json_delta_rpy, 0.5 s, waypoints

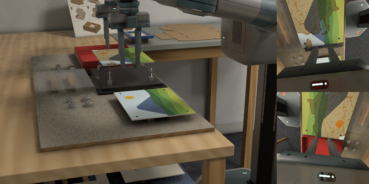R 557 -154 104, -1 -2 -100, 100 0 -1, 40. L 557 109 103, 0 2 -100, -100 0 0, 40. Base. Camera 881 1460 452, -24 -92 -31, -97 26 -1

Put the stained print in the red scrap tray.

{"right": {"position": {"x": 4.6, "y": -141.8, "z": -0.8}, "rotation": {"roll": 1.1, "pitch": 0.0, "yaw": 0.6}}, "left": {"position": {"x": 4.7, "y": -151.3, "z": 0.3}, "rotation": {"roll": -1.2, "pitch": -0.4, "yaw": 0.1}}, "base": {"forward": -0.2, "left": -0.3, "turn_left": 0.0}}
